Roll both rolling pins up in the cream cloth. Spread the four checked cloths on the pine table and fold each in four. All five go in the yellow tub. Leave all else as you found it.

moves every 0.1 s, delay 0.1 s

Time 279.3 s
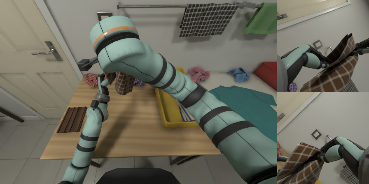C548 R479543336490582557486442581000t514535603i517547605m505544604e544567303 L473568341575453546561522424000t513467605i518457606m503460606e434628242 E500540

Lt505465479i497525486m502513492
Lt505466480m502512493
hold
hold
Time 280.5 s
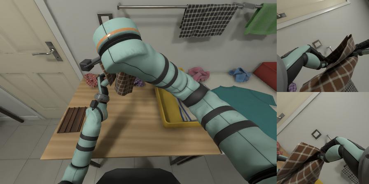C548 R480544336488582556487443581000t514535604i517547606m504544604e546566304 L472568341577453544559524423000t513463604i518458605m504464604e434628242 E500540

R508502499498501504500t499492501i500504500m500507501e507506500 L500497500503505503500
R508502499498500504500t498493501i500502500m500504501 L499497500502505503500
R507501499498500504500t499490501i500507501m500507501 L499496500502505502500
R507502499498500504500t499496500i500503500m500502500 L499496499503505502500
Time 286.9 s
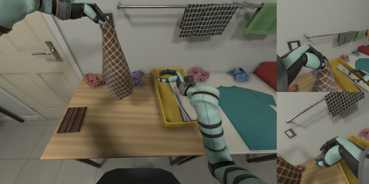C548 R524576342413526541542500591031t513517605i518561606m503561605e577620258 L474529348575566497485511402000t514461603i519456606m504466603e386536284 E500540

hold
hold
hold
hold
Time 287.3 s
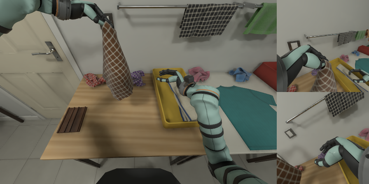C548 R524576342413526541542500591031t513517605i518561606m503561605e577620258 L474529348575566497485511402000t514461603i519456606m504466603e386536284 E500540

hold
hold
hold
hold
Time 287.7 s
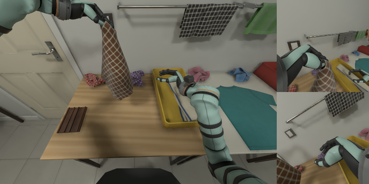C548 R524576342413526541542500591031t513517605i518561606m503561605e577620258 L474529348575566497485511402000t514461603i519456606m504466603e386536284 E500540

hold
hold
hold
hold
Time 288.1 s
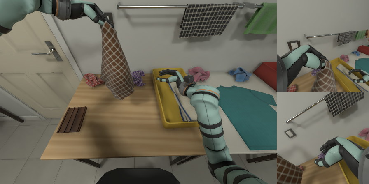C548 R524576342413526541542500591031t513517605i518561606m503561605e577620258 L474529348575566497485511402000t514461603i519456606m504466603e386536284 E500540

hold
hold
L501499499499498502500
L501499500498496505500
L500499501498495509500
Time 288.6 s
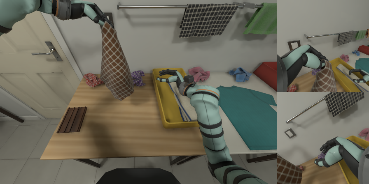C548 R524576342413526541542500591031t513517605i518561606m503561605e577620258 L474529348574567497486511401000t514461603i519456606m504466603e387535284 E500540

L500500502497493511500
L500500502497493511500
L500500501497493511500
L500500501496493511500
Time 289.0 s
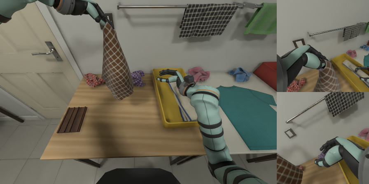C548 R524576342413526541542500591031t513517605i518561606m503561605e577620258 L473530350563577500494505400000t514461603i519456606m504466603e390529286 E500540

L500500502496493512500
L500501502497493512500
L500501502497493512500
L500501502497493511500
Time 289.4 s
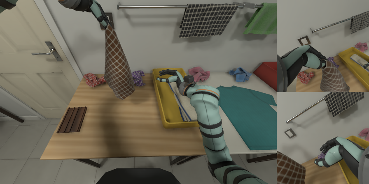C548 R524576342413526541542500591031t513517605i518561606m503561605e577620258 L473531351549587502505500400000t514461603i519456606m504466603e396523288 E500540

L500500502497493511500
L500500502496493512500
L500501502496493512500
L501501502497493511500
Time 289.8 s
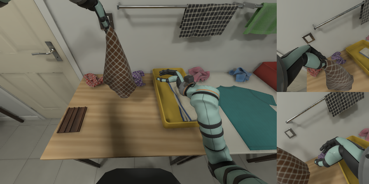C548 R524576342413526541542500591031t513517605i518561606m503561605e577620258 L472532353535594502514496401000t514461603i519456606m504466603e403517290 E500540

L501501502497493511500
L500501502497493511500
L500501502497493511500
L500501502496493512500
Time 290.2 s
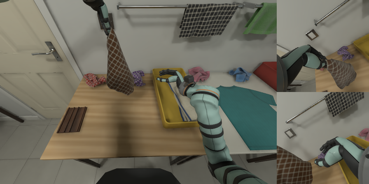C548 R524576342413526541542500591031t513517605i518561606m503561605e577620258 L471534354516599499527494404000t514461603i519456606m504466603e411512291 E500540

L500501503496493512500
L500502503497494511500
L500502502497494511500
L499502502497493511500
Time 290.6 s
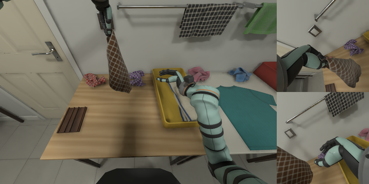C548 R524576342413526541542500591031t513517605i518561606m503561605e577620258 L471535356499600494538495408000t514461603i519456606m504466603e421508293 E500540

L499502503497493511500
L499502503497493511500
L500501502497493511500
L500501501498495509500
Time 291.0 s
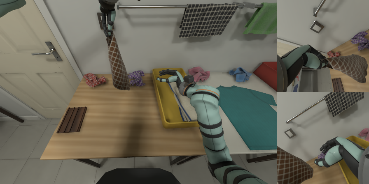C548 R524576342413526541542500591031t513517605i518561606m503561605e577620258 L470536358483598488548497412000t514461603i519456606m504466603e432506294 E500540

L499501501498496507500
hold
hold
hold
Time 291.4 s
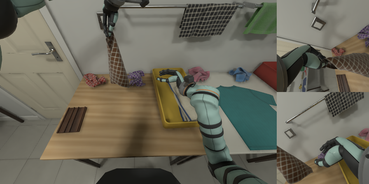C548 R524576342413526541542500591031t513517605i518561606m503561605e577620258 L470537358474595483554500416000t514461603i518456606m504466603e439506294 E500540

hold
hold
L498498498
hold
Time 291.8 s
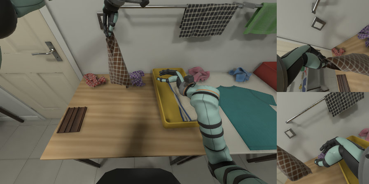C548 R524576342413526541542500591031t513517605i518561606m503561605e577620258 L470537358474595483554500416000t514461603i518456606m504466603e440506295 E500540

hold
L499499498
hold
hold
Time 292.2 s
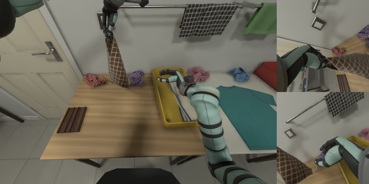C548 R524576342413526541542500591031t513517605i518561606m503561605e577620258 L469537358474595483554500416000t514461603i518456606m504466603e439506294 E500540

hold
hold
hold
hold
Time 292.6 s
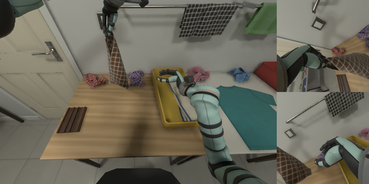C548 R524576342413526541542500591031t513517605i518561606m503561605e577620258 L469537358474595483554500416000t514461603i518456606m504466603e439506294 E500540

hold
hold
hold
hold
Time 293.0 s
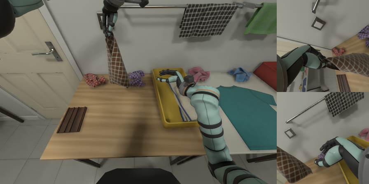C548 R524576342413526541542500591031t513517605i518561606m503561605e577620258 L469537358474595483554500416000t514461603i518456606m504466603e439506294 E500540

hold
hold
hold
hold
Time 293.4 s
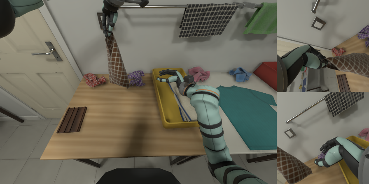C548 R524576342413526541542500591031t513517605i518561606m503561605e577620258 L469537358474595483554500416000t514461603i518456606m504466603e439506294 E500540

hold
hold
hold
hold
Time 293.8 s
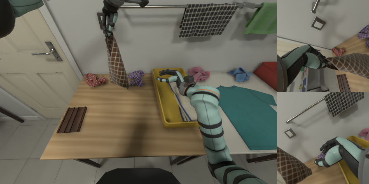C548 R524576342413526541542500591031t513517605i518561606m503561605e577620258 L469537358474595483554500416000t514461603i518456606m504466603e439506294 E500540

hold
hold
hold
hold
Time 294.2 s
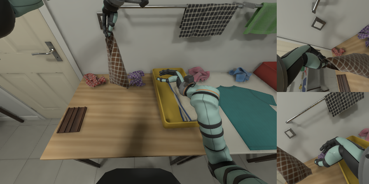C548 R524576342413526541542500591031t513517605i518561606m503561605e577620258 L469537358474595483554500416000t514461603i518456606m504466603e439506294 E500540

hold
hold
hold
L499498498500501500500
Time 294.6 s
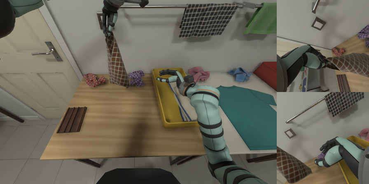C548 R524576342413526541542500591031t513517605i518561606m503561605e577620258 L469537358474595483554500416000t514461603i518456606m504466603e439506294 E500540

L500498498500504500500
L501498498500508500500
L501498497500512499500
L501498497500515499500
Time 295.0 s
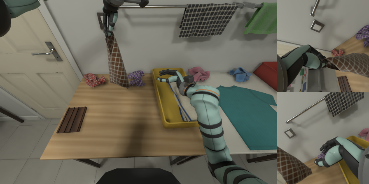C548 R524576342413526541542500591031t513517605i518561606m503561605e577620258 L470537358473595486546500411000t514461603i518456606m504466603e437506294 E500540

L501498497500516499500
L502497497500516498500
L503497497500516498500
L502497497500517499500
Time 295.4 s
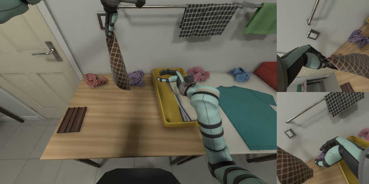C548 R524576342413526541542500591031t513517605i518561606m503561605e577620258 L471537358472596492526499403000t514461603i519456606m504466603e429508295 E500540

L502498497500517499500
L502498496500516498500
L501498496500516498500
L502498497500516499500
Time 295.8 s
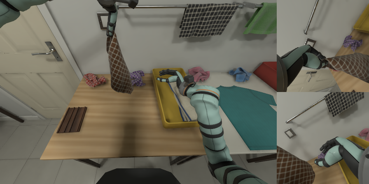C548 R524576342413526541542500591031t513517605i518561606m503561605e577620258 L472536357473596500497499400000t514461603i519456606m504466603e422512295 E500540

L502497497500516499500
L502497496500517499500
L502498496500517499500
L502498497500516498500
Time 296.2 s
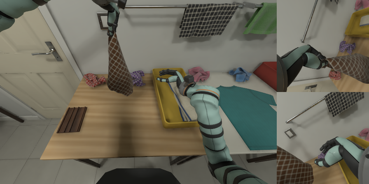C548 R524576342413526541542500591031t513517605i518561606m503561605e577620258 L473536356475596507471500404000t514461603i519456606m504466603e416516296 E500540

L502498497500516498500
L502498496500517499500
L502497496499516499500
L501497497499516499500
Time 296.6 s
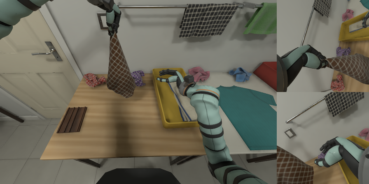C548 R524576342413526541542500591031t513517605i518561606m503561605e577620258 L474535355479597513448500415000t514460603i519456606m504466604e412521296 E500540

L502498497500517499500
L502498497500517499500e497514504
L502498496499516499500
L502498496499516499500
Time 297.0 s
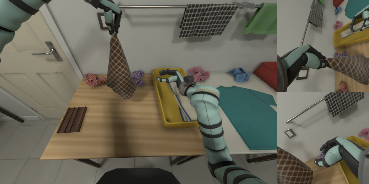C548 R524576342413526541542500591031t513517605i518561606m503561605e577620258 L475535355484597517430501429000t514460603i519456606m504465604e410525297 E500540

L502498496499516500500
L502497496499516500500
L502497496499517500500
L502498496499517499500
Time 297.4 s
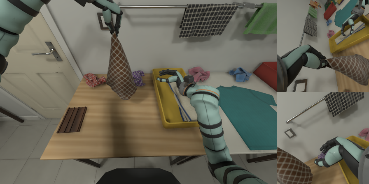C548 R524576342413526541542500591031t513517605i518561606m503561605e577620258 L476534354489598519413500451000t514460603i519456606m504465604e410529298 E500540

L502498496499517499500
L501498497499516500500
L502497496499516500500
L502498496499516500500
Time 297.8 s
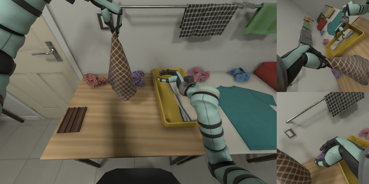C548 R524576342413526541542500591031t513517605i518561606m503561605e577620258 L477534353495598519403500475000t514460603i519456606m504465604e412531300 E500540

L502498496499516500500
L502497496499517500500
L502497496499517500500
L502498496499516501500
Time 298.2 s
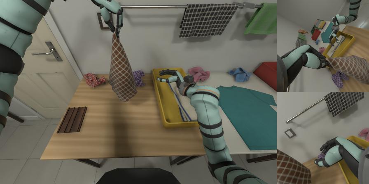C548 R524576342413526541542500591031t513517605i518561606m503561605e577620258 L478534351500598519400500501000t514460603i519455606m504465604e416532301 E500540

L501498497499512501500
L501498497499509500500
L500498497500505500500
hold
